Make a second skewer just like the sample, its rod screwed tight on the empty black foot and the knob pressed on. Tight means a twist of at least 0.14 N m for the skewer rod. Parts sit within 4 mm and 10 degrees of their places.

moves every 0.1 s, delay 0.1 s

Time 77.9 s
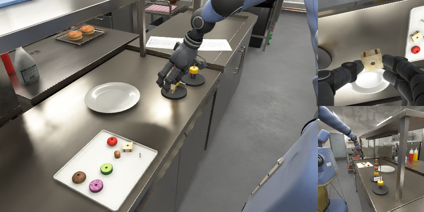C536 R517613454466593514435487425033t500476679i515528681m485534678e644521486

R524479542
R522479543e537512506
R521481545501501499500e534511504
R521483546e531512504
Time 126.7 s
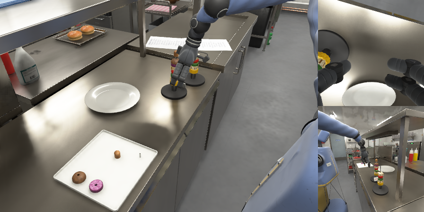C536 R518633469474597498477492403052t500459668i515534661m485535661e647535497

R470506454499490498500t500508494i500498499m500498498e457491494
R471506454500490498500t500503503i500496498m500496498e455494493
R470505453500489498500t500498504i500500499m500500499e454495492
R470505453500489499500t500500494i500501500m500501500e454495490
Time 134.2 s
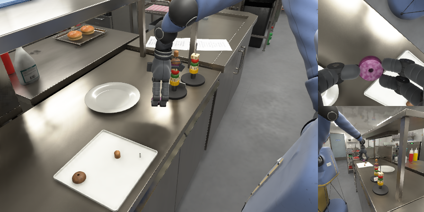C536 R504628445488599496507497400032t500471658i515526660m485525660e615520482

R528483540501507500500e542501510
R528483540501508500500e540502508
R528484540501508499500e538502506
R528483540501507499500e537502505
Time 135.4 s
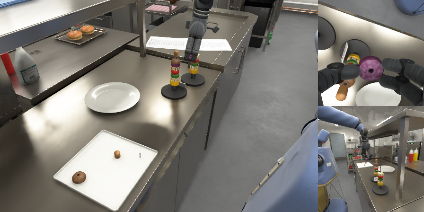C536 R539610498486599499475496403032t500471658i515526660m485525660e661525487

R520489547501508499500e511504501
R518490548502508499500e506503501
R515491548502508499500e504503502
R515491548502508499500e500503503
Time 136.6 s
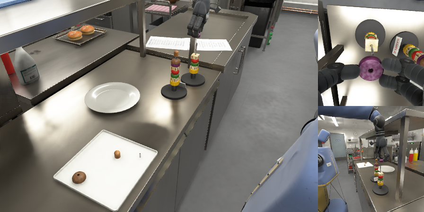C536 R549604545487599503453497412032t500471658i515526660m485524660e656527490

R500498498501501500500
hold
hold
R502504493497500497500
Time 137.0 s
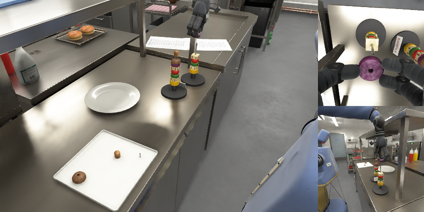C536 R548604545487599504452497412032t500471659i515526660m485525660e656526490

R505509490494499495500e484493496
R504515493496499496500e487491495
R502517496499500498500e495500501
R501518497e500508507
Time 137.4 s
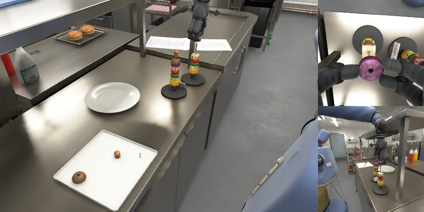C536 R550611542493600498453495412032t500471659i515526660m485525660e653524488

R501519499e502512509
R500526499e503515512
R500532498
R500527498e505521517
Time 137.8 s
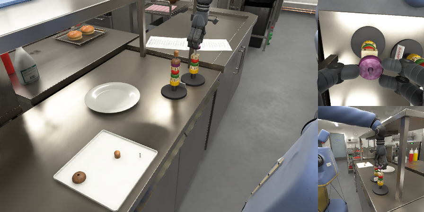C536 R550624543493600498453495412031t500471659i515526660m485524659e654529492

R500518498e503518514
R500508498
hold
Rt500503500i500496499
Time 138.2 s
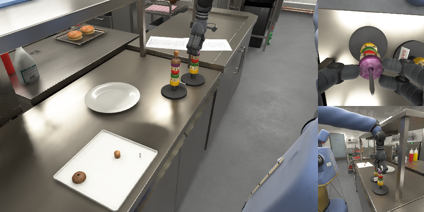C536 R550627543492600499453495412031t500471658i515526660m485524659e656533495

hold
Ri500497499
Rt500501500i500499500m500499500
Rt500499500i500501500m500501500
Rt500498500i500503500m500502500
Rt500496500i500504500m500504500
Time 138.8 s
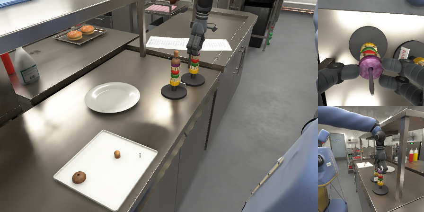C536 R550628543492600498453495412033t500470658i515527660m485524659e656534495

Rt500495500i500505500m500505500
Rt500494500i500506499m500508500
Rt500497500i500504500m500506501
R502498498
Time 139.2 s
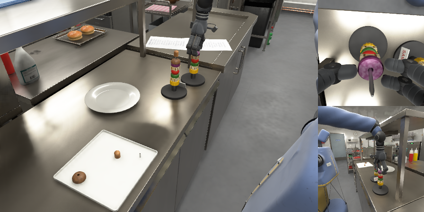C536 R550628542492600498453495412044t500465658i515532660m485531659e656534495

R510497493i500501500
R520495487m500501500
R532492480
R538492472e542504493
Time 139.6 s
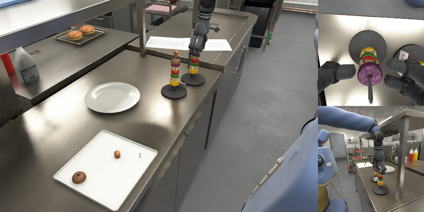C536 R558626538492600499453495412047t500464658i515534660m485533660e666535494

R535494462499499500500e541504492
R526496454499498500500e535506493
R513499449499498499500e524505496
R503503446499497499500e513503498
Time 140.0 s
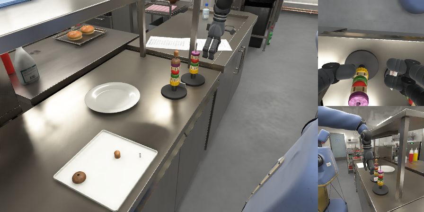C536 R569626520491600499455495411047t500464658i515534660m485533660e682536491

R493504445499497499500e504500499
R488505446499496500500e497499500
R483505448499495500500e490497501
R479505449499494500500e484495502
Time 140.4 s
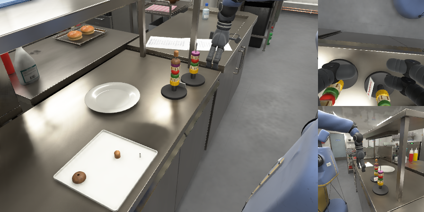C536 R566628500492600499459496409047t500464658i515534660m485533660e680534490

R474506451499493500500e478493502
R470505453499492501500e472491502
R466505456499490501500e466490502
R462505459499489501500e461491502
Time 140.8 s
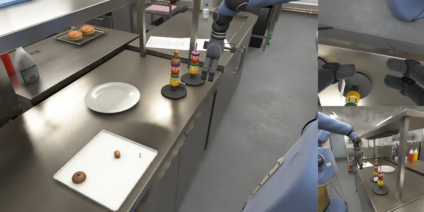C536 R552631478492600498471496404047t500464658i515534660m485533660e667529489

R460506461499489501500e457492501
R459506463499489501500e455492500
R458505463499488501500e454493499
R458505462499488501500e453495497
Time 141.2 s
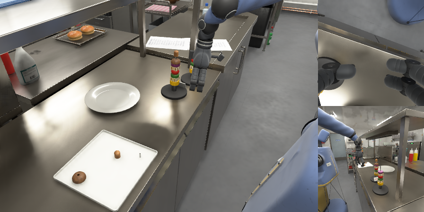C536 R535634463492600497487496401047t500464658i515534660m485533660e647523488

R458505462499488501500e452496495
R458505463499489501500e452497494
R458506463499488501500e451498493
R458505463500488501500e451499491
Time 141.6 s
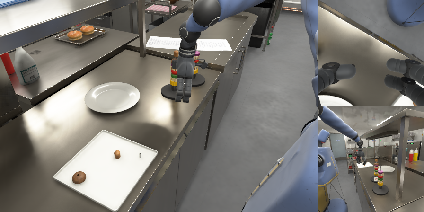C536 R517636448493600495504496400047t500464658i515534660m485533660e625520484

R458505462500489501500e451499489
R458505462499489501500e452500487
R459506463499488501500e453501485
R459506464500488502500e454503483
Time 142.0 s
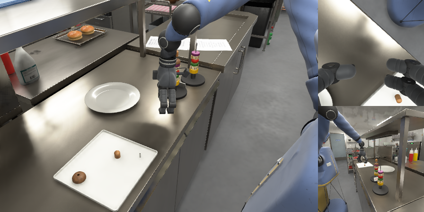C536 R499639433494600494521496402047t500464658i515534660m485533660e603519477

R458505463500489502500e454504482
R459505463500489501500e454505480
R459506463500488501500e455505477
R459506462499488501500e457506476
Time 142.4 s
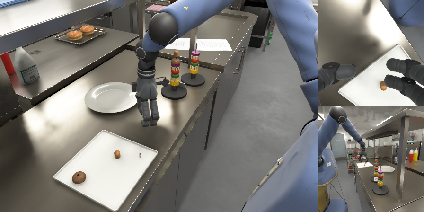C536 R483641420494600494535496407047t500464658i515534660m485533660e582520467

R460506462499489501500e458506474
R460506463500489501500
R459505464500489502500
R459505463500489502500
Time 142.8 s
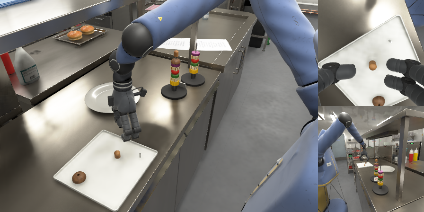C536 R463644403495600492553496415047t500464658i515534660m485533660e564522454

R460506464500489501500e462509466
R459506463500489501500e463509462
R459505464500489501500e464510462
R461507465500489502500e466513463
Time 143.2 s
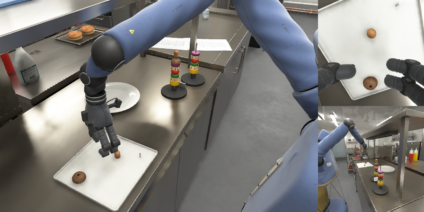C536 R446647388497600492566496425047t500464658i515534660m485533660e548525438

R467513469500490502500
R474519475500493502500
R485520485500496501500
R495518494
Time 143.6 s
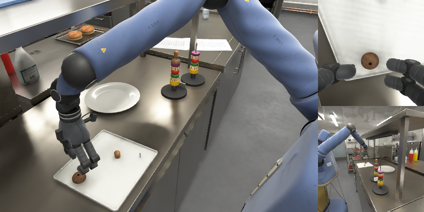C536 R434654377497600492574496433047t500464658i515534660m485533660e536532427

R501510499
hold
hold
hold
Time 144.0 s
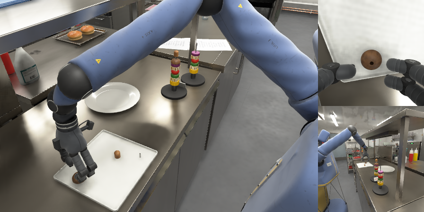C536 R434657377496600491574497433047t500464658i515534660m485533660e535533428

R501506500
R500513500
R500516499500500501500
R500515498
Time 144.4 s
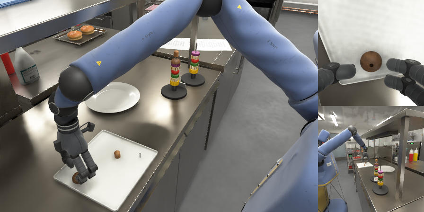C536 R434661377496600491574497433047t500464658i515534660m485533660e534536429

R501513498
R501510498
R501505499
hold
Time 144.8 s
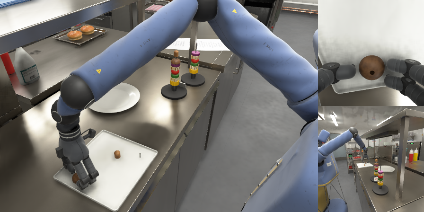C536 R434667377496600491574497433047t500464658i515534660m485533660e532539430

hold
R500499499
Rt500503500i500496500m500496500
Rt500504500i500495500m500495500
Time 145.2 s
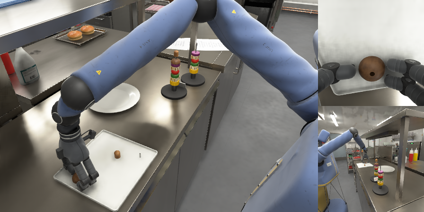C536 R433667377496600491574498433046t500465658i515533660m485533660e532539429

Ri500495500m500495500
Rt500506500i500495500m500495500
Ri500495500m500495500
Rt500501500i500499500m500495500
